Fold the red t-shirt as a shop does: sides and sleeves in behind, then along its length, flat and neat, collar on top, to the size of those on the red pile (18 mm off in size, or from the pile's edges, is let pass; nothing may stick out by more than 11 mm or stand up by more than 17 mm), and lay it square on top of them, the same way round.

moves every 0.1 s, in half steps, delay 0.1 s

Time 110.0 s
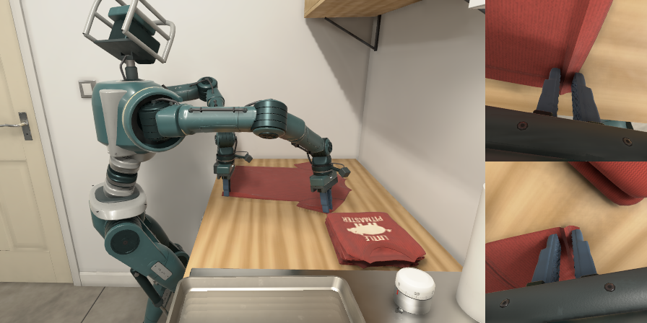C518 R572619489516598486437499422016e518532448 L485619527501600500486500401016e464526588

R504508506501500498494 L502508507499500502494
R506508507501500498494 L500506511500500500494
R506508507 L501506509
hold
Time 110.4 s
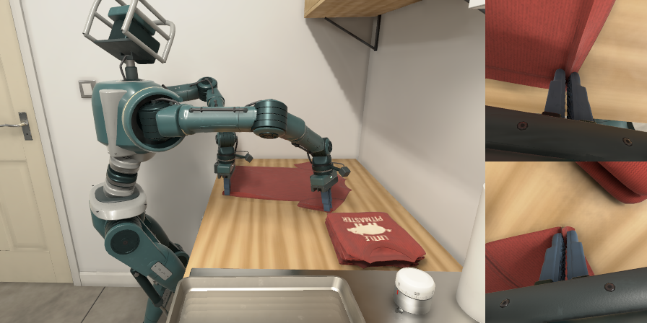C518 R573619491517598486437500422005e518532449 L485619529500600499486499401004e464526589

L500508504
R502506501
L500506504
R502508501
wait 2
R501502503502498501500 L501504503501498503500
R502494505500496500500 L500502504
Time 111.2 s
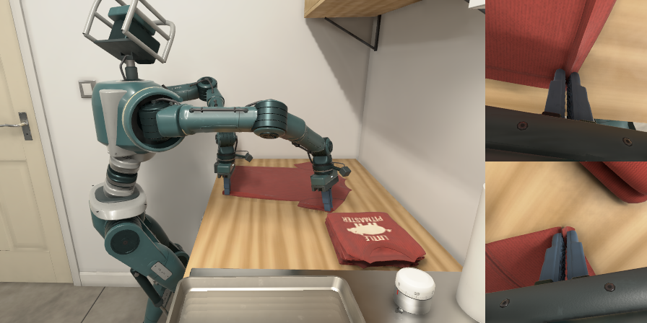C518 R574619491517598486437500422005e518532449 L485619529500600499486499401004e464526590

R503486510500494500500 L500500504
R500480511499494497500 L500498504
R500478511499494497500 L499494504498500499500
R503478510496494499500 L499494504
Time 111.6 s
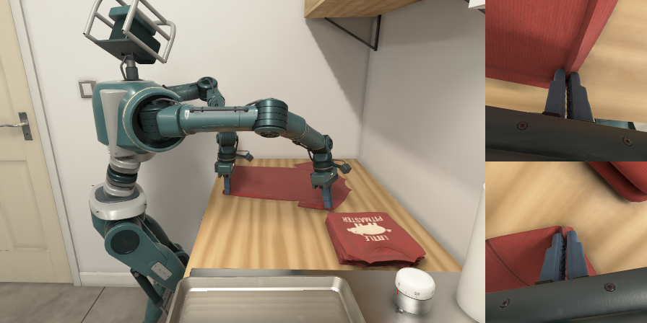C518 R574616493517598487440500420004e518531449 L486618530499600500487500401004e464526590

R502478511496494499500 L500494504497500501500
R501476513497494497500 L501492503497500501500
R503476516499492497500 L500492504496498500500
R502476518499492497500 L500492504
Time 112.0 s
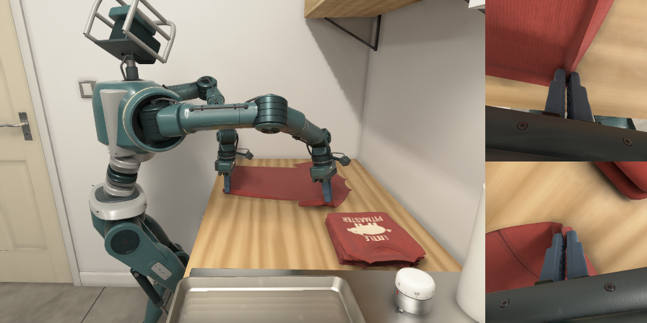C518 R574611495519597485444499417004e518529450 L486617531499600498487498401004e463525592

R501476520497492497500 L502492507497500501500
R501476520497490497500 L502492505497502501500
R503476520496490499500 L500494506496500500500
R502476522494490498500 L500494506496500500500
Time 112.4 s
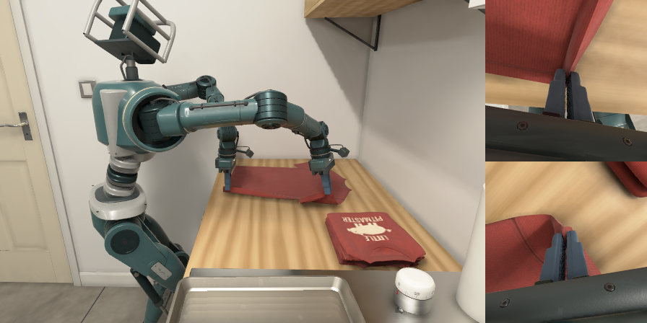C518 R575606499522596485449499414004e518526452 L486615532499600495487495401004e462524595

R502476524495490496500 L502492507496500500500
R504476523498490495500 L502492507
R504476523497490497500 L501492509496500500500
R503476525497488497500 L501492509496500500500
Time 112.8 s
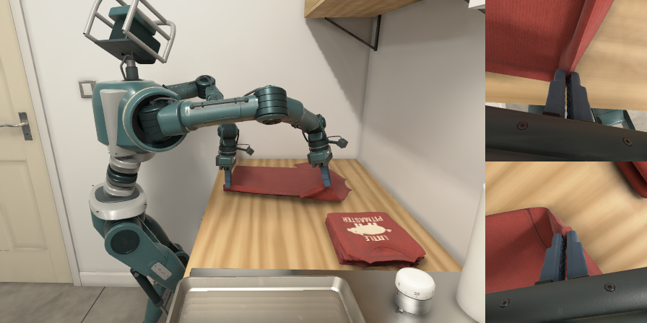C518 R575601504526595484456497410004e519524455 L486613533498600492487492401004e461524598

R502476529498488495500e501484520 L501492509496500500500
R502476529496488494500e500484522 L502492507496500500500
R504476529496488494500e500484523 L500494506496500500500
R504480529497488497500 L501494509496500500500
